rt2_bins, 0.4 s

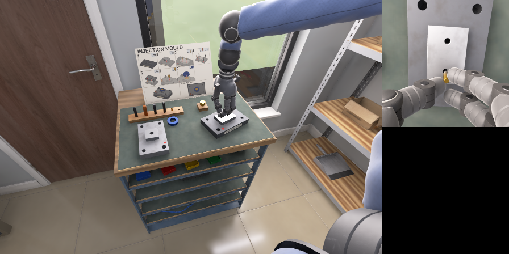R 706 -365 102, 0 0 -100, -97 -26 0, 0, tips 0 -11 176, 15 12 178, -15 9 177. Camera 134 -33 618, 69 -22 -69, -31 -95 0

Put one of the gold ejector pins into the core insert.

0 129 128 118 128 128 126 255 128 128 128 128 128 128 128 128 128
